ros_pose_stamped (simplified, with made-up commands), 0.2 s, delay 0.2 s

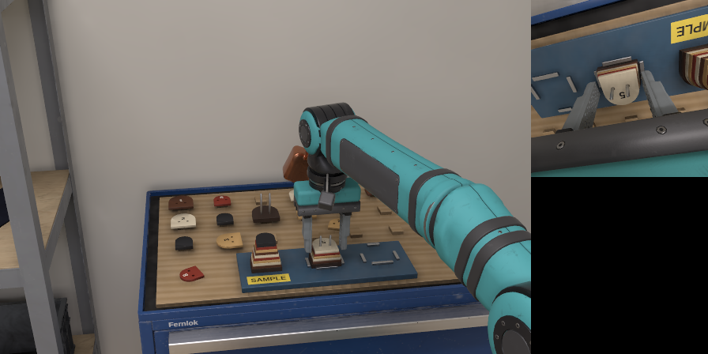R 472 294 64, 0 -1 -100, -39 92 -1, 54. Base. Camera -551 118 705, 86 24 -44, 27 -96 -1
pose: {position: {x: 0.4719, y: 0.2942, z: 0.0638}, orientation: {x: -0.201, y: 0.980, z: -0.003, w: 0.000}}
gripper: {position: 0.0542}
base: {forward: 0.0000, left: 0.0000, turn_left: 0.000}

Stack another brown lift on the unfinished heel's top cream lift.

pose: {position: {x: 0.4762, y: 0.2942, z: 0.0870}, orientation: {x: -0.218, y: 0.976, z: -0.003, w: 0.000}}
base: {forward: 0.0000, left: 0.0001, turn_left: 0.000}
